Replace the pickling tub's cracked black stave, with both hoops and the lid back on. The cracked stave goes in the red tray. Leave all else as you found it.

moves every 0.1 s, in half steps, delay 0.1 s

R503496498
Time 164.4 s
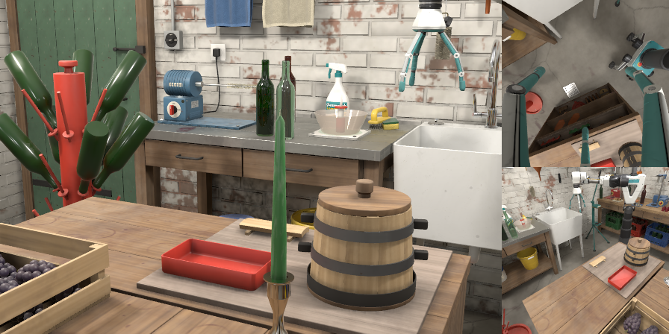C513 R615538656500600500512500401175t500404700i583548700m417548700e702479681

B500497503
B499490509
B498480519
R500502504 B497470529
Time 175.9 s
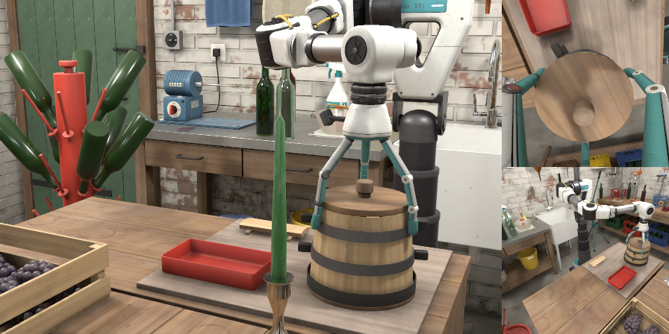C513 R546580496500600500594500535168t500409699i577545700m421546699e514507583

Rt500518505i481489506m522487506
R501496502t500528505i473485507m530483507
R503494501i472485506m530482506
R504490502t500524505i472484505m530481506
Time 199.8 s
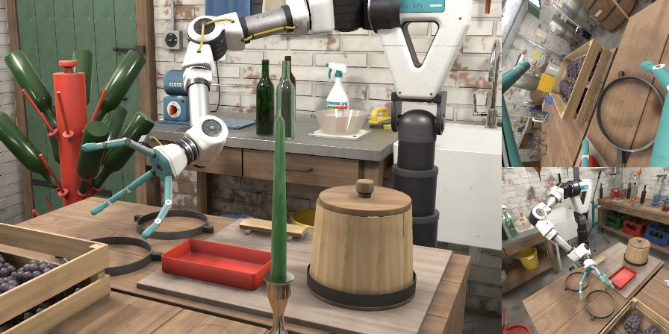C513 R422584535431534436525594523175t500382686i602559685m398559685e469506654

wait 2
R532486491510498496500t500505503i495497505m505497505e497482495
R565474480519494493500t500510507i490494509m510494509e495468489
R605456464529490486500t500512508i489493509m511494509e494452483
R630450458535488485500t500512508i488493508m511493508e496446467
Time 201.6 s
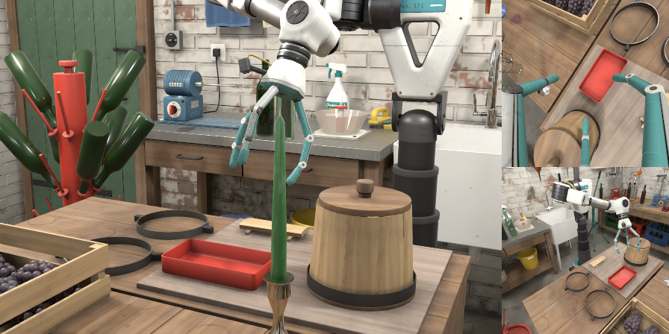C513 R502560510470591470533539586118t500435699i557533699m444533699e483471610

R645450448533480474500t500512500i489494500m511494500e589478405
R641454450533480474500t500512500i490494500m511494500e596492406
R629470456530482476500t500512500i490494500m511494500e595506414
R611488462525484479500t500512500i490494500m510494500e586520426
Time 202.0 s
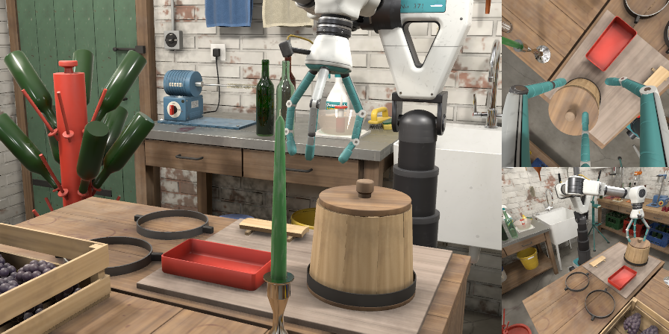C513 R528552502488598487526516595086t500451699i543525699m457525699e499466593

R583508474516490485500t500512500i490494500m510494500e566524447
R556520483510494489500t500512500i490494500m510494500
R529520493t500505500i491495500m504498500
R512510497501498497500t500504500i496497500m504498500
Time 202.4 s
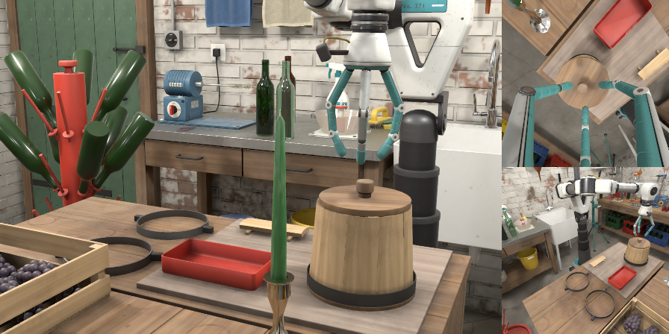C513 R545552497499600500520501598057t500467700i531518699m470517699e512469583

R504504500t500503499i497498499m503498499
Rt500511498i489494497m513492497
Rt500501500i498499500m501499500
Rt500497501i502501501
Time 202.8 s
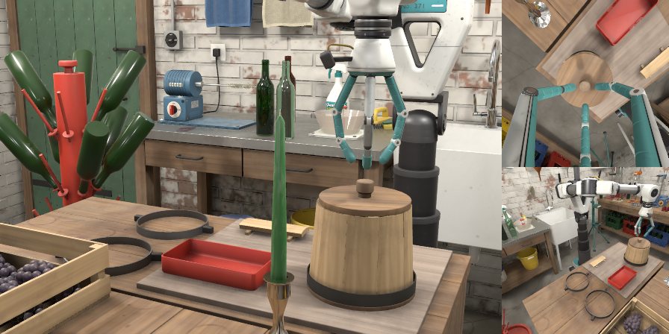C513 R546554496500600500519500598042t500473699i524514698m476514698e513471582

hold
R503502501
R502528499
R501556497
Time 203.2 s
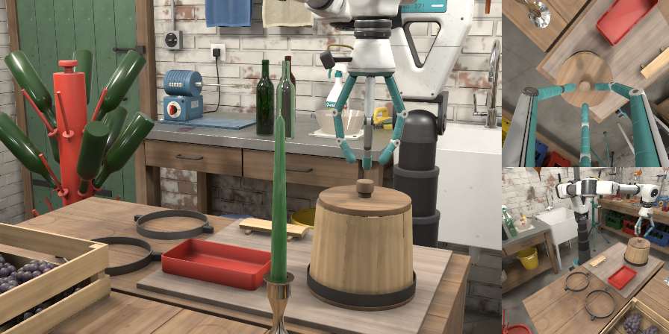C513 R546554496500600500519500598046t500471700i525514699m475514699e513471582

R499570498
R502564499
R503540501
R504518502
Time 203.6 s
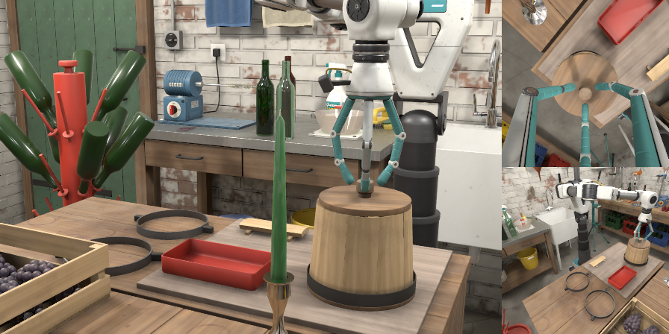C513 R546565496500600500519500598046t500470700i525515699m475514699e513477581

hold
hold
hold
Rt500506500i495497500m504498500
Rt500511500i491495500m509495500
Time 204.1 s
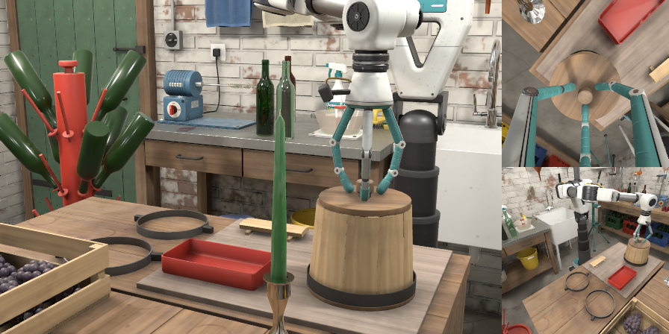C513 R546567496500600500519500598046t500470700i525515699m475514699e513478581

Rt500512500i490494500m510495500
Rt500512500i490494500m510495500
Rt500501500i495497500m505497500
Rt500507497i491495496m508495497
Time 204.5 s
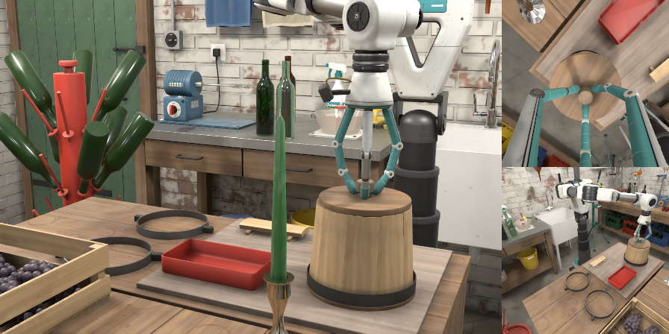C513 R546567496500600500519500598026t500481700i517510700m483510700e513478581

Rt500514494i481489491m518489492
Rt500521491i475487488m524486488
R504480502t500519493e505486497
R506450506i477487490
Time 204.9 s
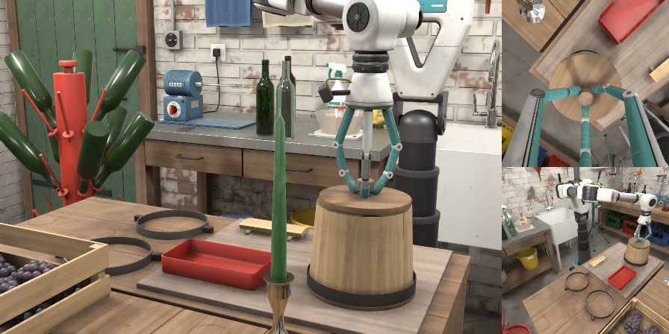C513 R546567496500600500519500598020t500484698i514508699m485509699e513479581

R524436527t500516494m523486490
R554444563
R583468597e466464529
R599488615e471468525
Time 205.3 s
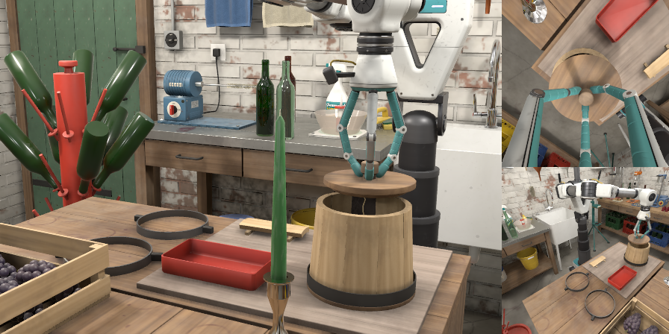C513 R549559500500600500519500598020t500484698i514508698m485509698e510473583

R605498620e480472520
R606502622e486478516
R597520611e496494505
R577556591e501520494
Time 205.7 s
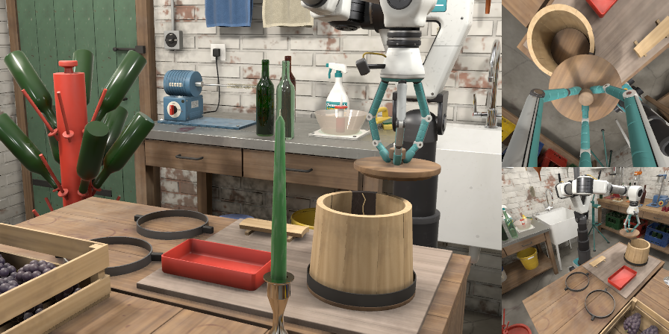C513 R567558520500600499519501598020t500484698i514508698m485509698e506467587

R552596559e505552485
R527630531e507572481
R512644511e509584480
R504642502e513588483
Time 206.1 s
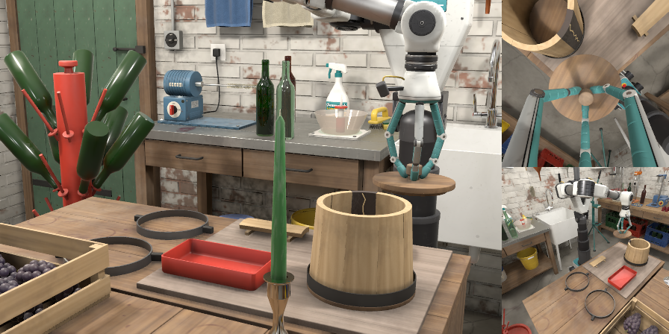C513 R577573533500600500519500598020t500484698i514508698m485509698e507473585

R501626502e511580488
R501606502e512568490
R501578502
R504558502
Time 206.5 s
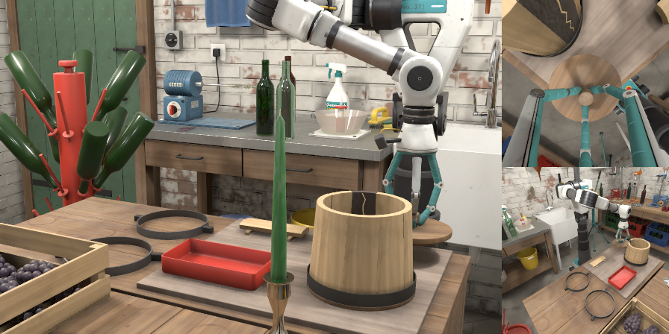C513 R577596533500600500519500598020t500484698i514508698m485508698e509487582

R503532501
R503514501
hold
hold
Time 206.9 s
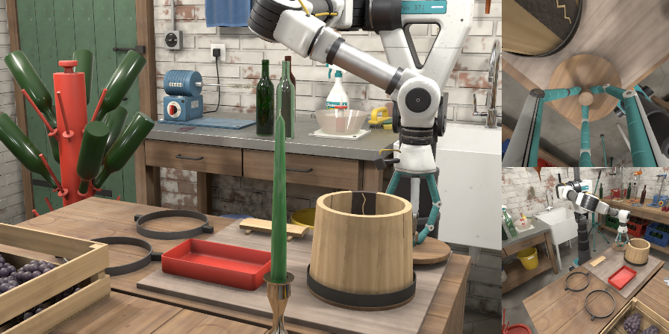C513 R577605533500600500519500598020t500484698i514508698m485508698e510492582

hold
R503500501t500508498i488493496m512493496
Rt500499500i500500501m500500501
R503500501i501500500m499500500
R503500501t500499500i501501500m499501500
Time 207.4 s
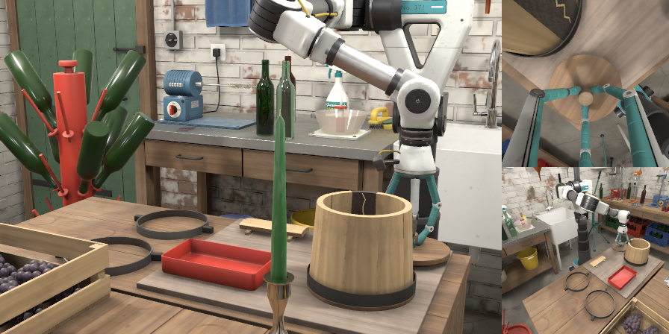C513 R577605533500600500519500598021t500483698i514508699m485509699e510493582

Rt500499499i502501499m498501499
R501496502t500498500i502501500m498501500
R501490502t500490500i510506500m491505500
R501478502t500490501i511506501m490506501
R503456501t500493501i507504501m493504501
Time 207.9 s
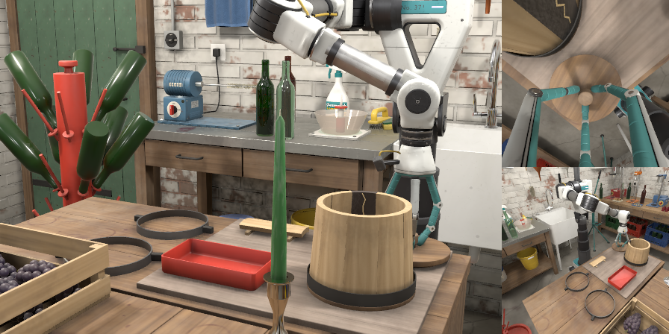C513 R577605533500600500519500598031t500478698i519511699m481511699e510492582

R502428499t500498501m498501501
R493396493e486438509
R479374485503500501500e482424516
R460366474504500500500e478422521
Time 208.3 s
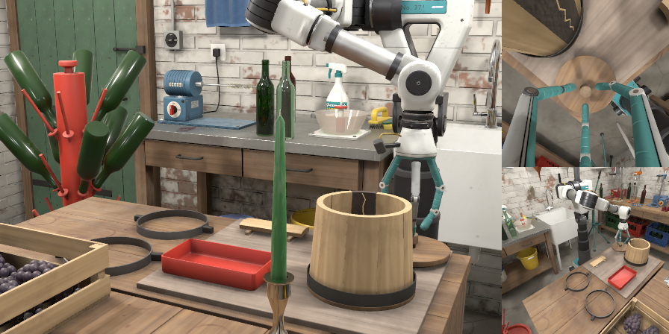C513 R577594533500600500519500598046t500471699i526515700m474515700e508486583

R443370463506500498500e477430524
R428386453509500499500
R418396445509500499500
R418418445509500499500
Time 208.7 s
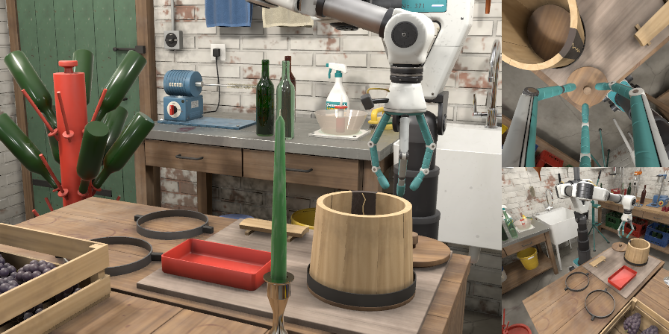C513 R567572527501600502519498598046t500471700i526515700m474515700e504473587

R424440451
R440470462
R456492471501500502500e500502500
R475502483e503500498
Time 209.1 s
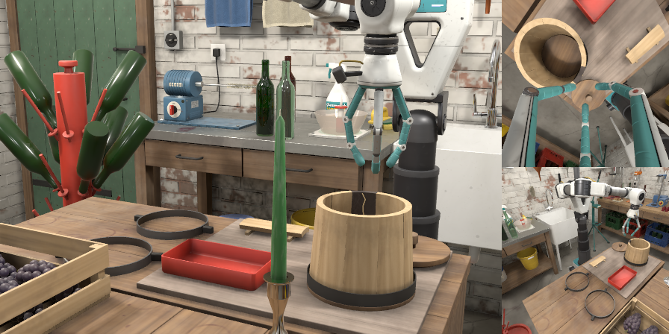C513 R554560518502600506519493598046t500471700i526515700m474515700e503470589

Re502502499
R498500497
hold
R501498502
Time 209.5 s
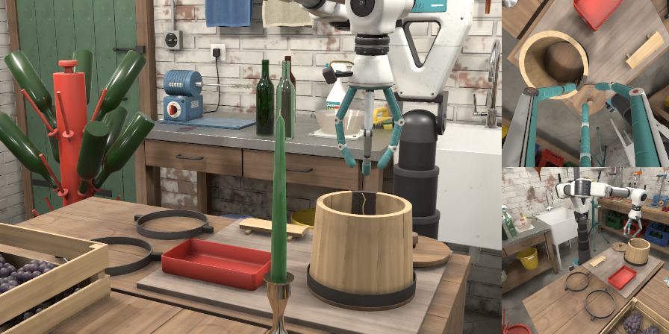C513 R550561515501600507519493598046t500471700i526515700m474515700e503470588

hold
R504498502
R504502502
R503526501
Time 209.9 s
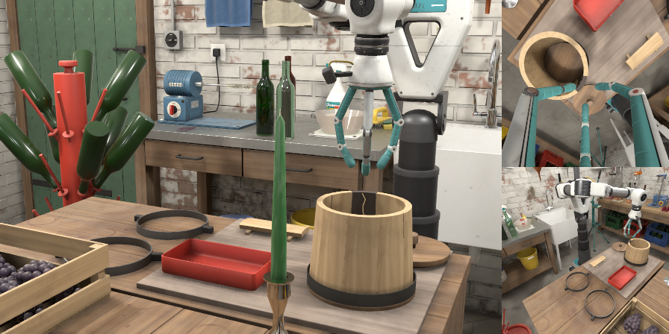C513 R550561515501600507519493598046t500471700i526515700m474515700e503470588

R503554501
R503578501e504542491
R503584501e504546491
R504576502e505538492
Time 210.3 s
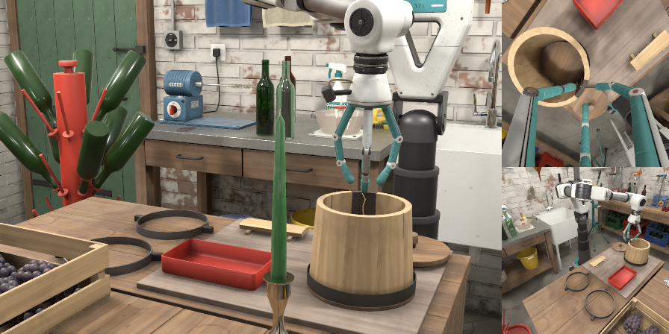C513 R550571515501600507519493598046t500471700i526515700m474515700e503475588

R503560501
R503536501
R503516501
hold
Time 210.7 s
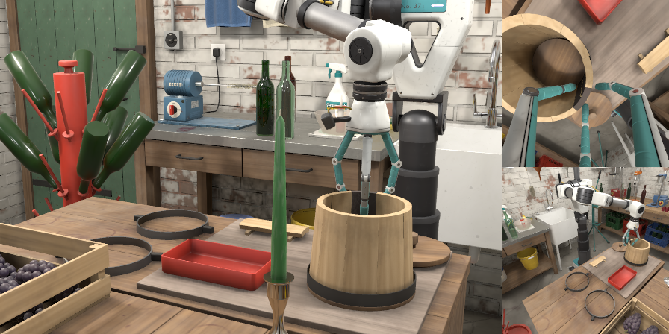C513 R550581515501600507519493598046t500471700i526515700m474515700e504480586

hold
hold
Rt500503500i497498500m503498500
Rt500505500i495497500m505497500
Rt500505500m505497500
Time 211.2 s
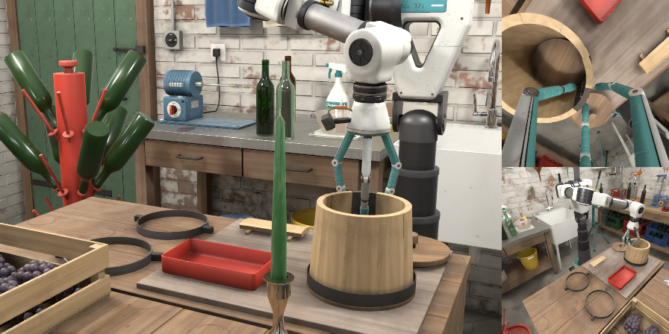C513 R550581515501600507519493598043t500473700i524514700m476514700e504481586

Rt500505500i495497500m505497500
Rt500505500i495497500m505497500
Rt500505500i495497500m505497500
Rt500505500i495497500m505497500
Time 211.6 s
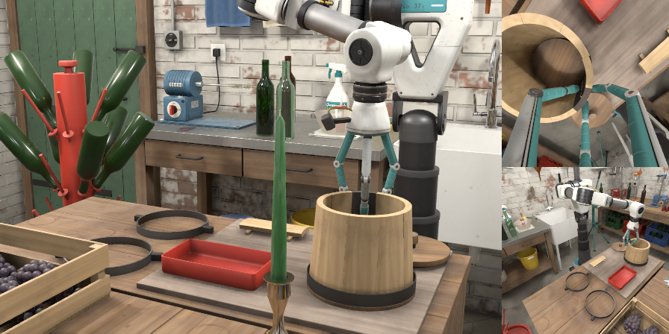C513 R550581515501600507519493598028t500480699i518510700m482510700e504481586

Rt500505500i495497500m505497500
Rt500505500i495497500m505497500
Rt500505500i495497500m505497500
Rt500501500i495497500m505497500
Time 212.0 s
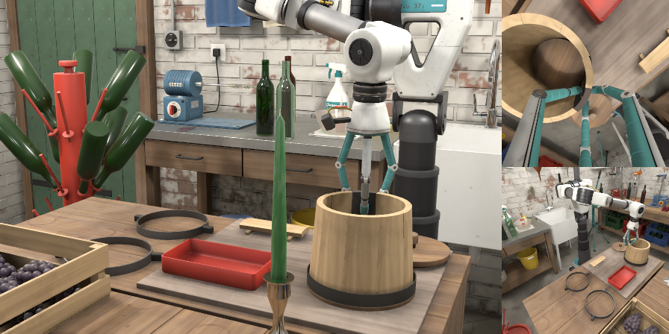C513 R550581515501600507519493598016t500485700i512507700m488507700e504481586

Rt500505499i494497498m506496498
Rt500514494i484490492m516490492
Rt500524490i476484487m525484486
R501494502t500526488i477483487m525482485
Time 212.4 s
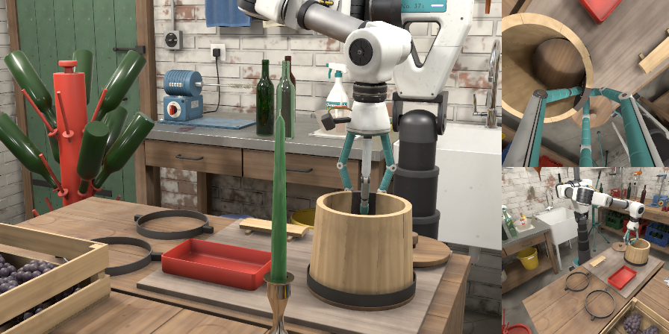C513 R550581515501600507519493598006t500487699i505506698m495506698e504481586

R501474502t500526489i479482488m522481487
R503450505t500524490i480481488m521480488
R507430522i481480488m520480488
R507424545m520479488
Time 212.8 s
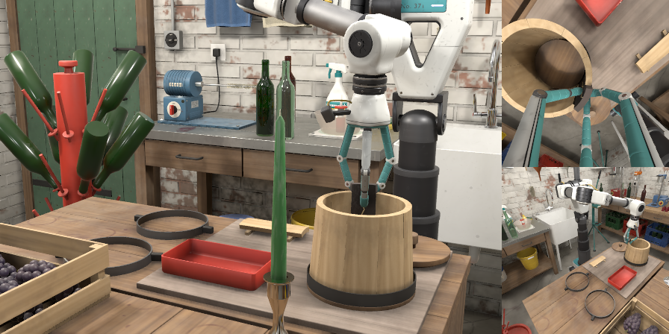C513 R550576516501600507519493598005t500488698i504506697m496506697e504479587

R491424567498502494500e446452556
R463430580495504489500
R417442571491510478500i482480488m518479488
R379456556486514471500
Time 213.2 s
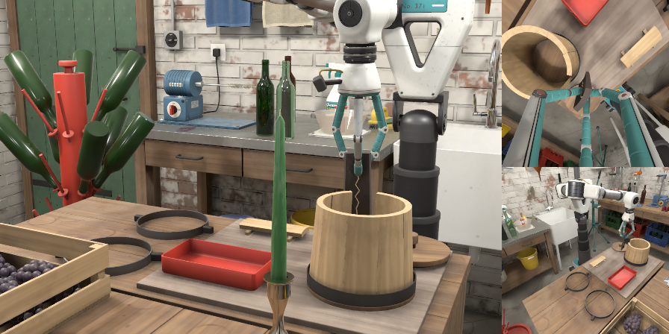C513 R547563527505600504520495598004t500487698i504505697m496505697e495471596

R353470534484516467500e401524643
R345480520483516466500i483480490m517479489e420532636
R346492503485516465500e444538606
R347504486485516465500e462548579
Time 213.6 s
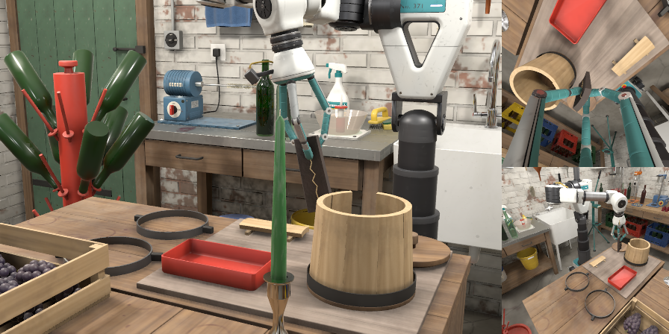C513 R522558532525597493529499596004t500487698i504504697m496504697e477474621

R353516470485516465500t500526490i485480490m516479489e479550542
R361526460486516466500e492552514
R378532461488514470500e504550491
R400532466489512476500i486479490m515478489
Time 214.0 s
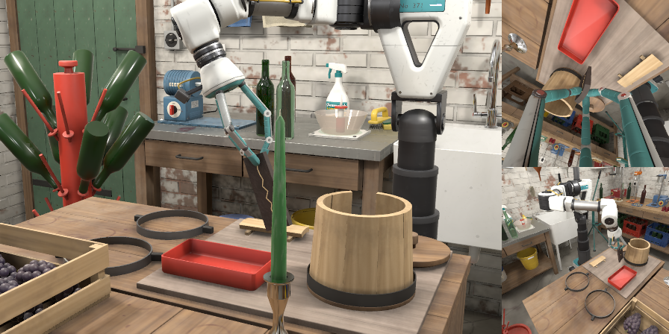C513 R497561526544588482538500592000t500492697i504499696m496499697e472482630

R436534477491508482500t500520492i475490487m525490487
R467536490494506490500
R491526496497504495500t500498503i500503503m500504503
Rt500498503m500502503
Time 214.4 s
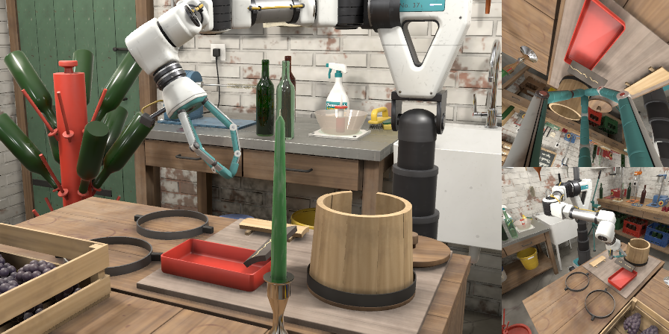C513 R486567522553581475542500591000t500494697i504501697m496500697e473489627

Rt500500502i499501502
Rt500504500i497499500m503499500
R504496502500500500500t500505500
Rt500505500
